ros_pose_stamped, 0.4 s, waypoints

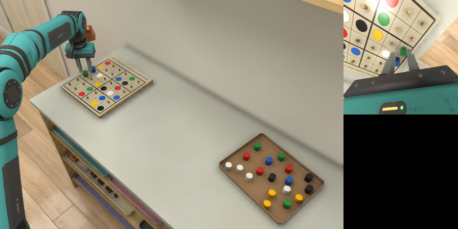R 498 709 65, 0 0 -100, -91 41 0, 30. Camera 364 -394 886, 31 61 -73, 89 -45 0
pose: {position: {x: 0.4978, y: 0.7094, z: 0.0651}, orientation: {x: -0.543, y: 0.840, z: 0.000, w: 0.001}}
gripper: {position: 0.0297}

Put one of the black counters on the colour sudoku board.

pose: {position: {x: 0.5719, y: 0.5665, z: 0.0800}, orientation: {x: -0.550, y: 0.835, z: 0.001, w: 0.000}}
